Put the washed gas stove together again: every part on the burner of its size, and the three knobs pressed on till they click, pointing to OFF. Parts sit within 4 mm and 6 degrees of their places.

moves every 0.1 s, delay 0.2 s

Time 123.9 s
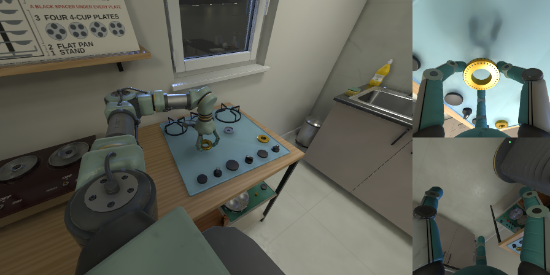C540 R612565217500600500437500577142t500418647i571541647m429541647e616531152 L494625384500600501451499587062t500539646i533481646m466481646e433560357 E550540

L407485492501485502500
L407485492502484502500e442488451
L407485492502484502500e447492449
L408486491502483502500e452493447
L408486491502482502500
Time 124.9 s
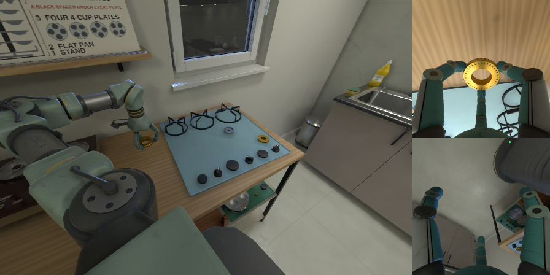C540 R612565218500600500437500577142t500418647i571541647m429541647e617531152 L425616379494600505420492560062t500539646i533481646m466481646e390551321 E550540

L408486492503484502500
L408487492503485502500
L412489492503487501500
L417491492502488501500
L426493492502490501500e497499490
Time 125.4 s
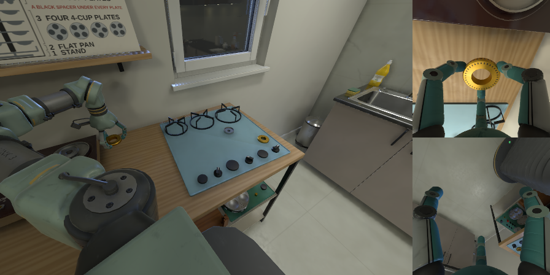C540 R612565218500600500437500577142t500418647i571541647m429541647e617531153 L390612377491599507410489542062t500539646i533481646m466481646e383549305 E550540

L437495493502491501500e498504497
L451497495e499505499
L464498496501495501500e500504501
L477498497e501501501
L487498497e501499501
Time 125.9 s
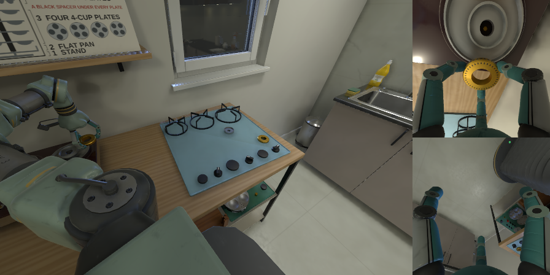C540 R612565218500600500437500577142t500418647i571541647m429541647e617532153 L365611376490599508405488530062t500539646i533481646m466481646e382549301 E550540

L494498498
L498497498501500501500
hold
hold
L500498499
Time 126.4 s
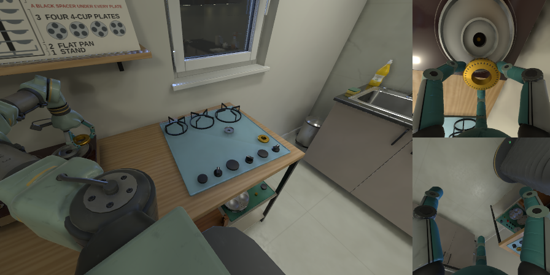C540 R612565218500600500437500577142t500418647i571541647m429541647e617531153 L360610375489599508405487529062t500539646i533481646m466481646e382548302 E550540

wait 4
L500498498
L501498498
hold
hold
L500498498
hold
hold
L496498496499500499500
L492498492498500498500
L483498485497500498500
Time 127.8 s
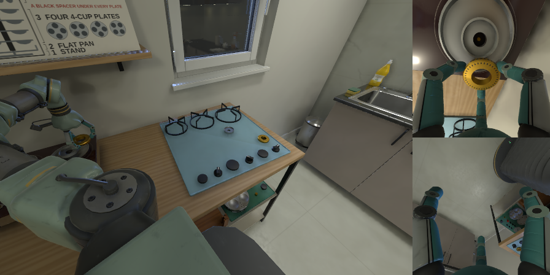C540 R612565218500600500437500577142t500418647i571541647m429541647e617531153 L361610375488599508405487529062t500539646i533481646m466481646e382548301 E550540

L477498479497500497500
L472499475497500497500
L472500475
L478501480498500499500
L485502486m520512493
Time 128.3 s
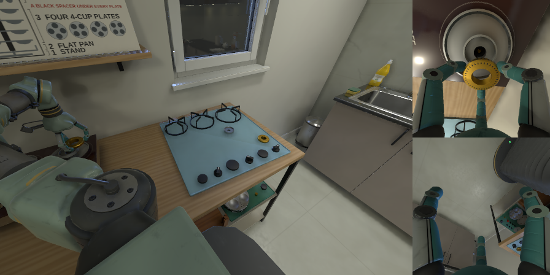C540 R612565218500600500437500577142t500418647i571541647m429541647e617531153 L355610370491600505405490529062t500539646i533481646m466481646e381547300 E550540

L492503492
L496504496
L499504498
L500504498
L501503498
